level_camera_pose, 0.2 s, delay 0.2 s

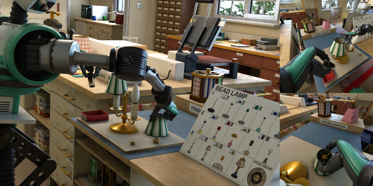R 110 489 1699, -34 84 42, 77 0 63, 62, tips 15 8 125, 24 84 126, 6 86 125, -10 40 61, -21 40 55. L -202 350 1854, 21 82 -53, -93 0 -36, 21, tips 15 -29 124, 24 -64 125, 6 -66 125, -10 -42 57, -22 -41 53. Base. Camera 572, 1 22 98, 100 -6 0
R528622675466584542577500563062t500500500i500500500m500500500r500500500l500500500 L449588713521582447407500464021t500500500i500500500m500500500r500500500l500500500 B500500500

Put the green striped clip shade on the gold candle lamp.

R528602675466584542577500563047t500512500i500495500m500492499r500501496l500501497 L449587713521582447407500464007t500493499i499502499m500504498
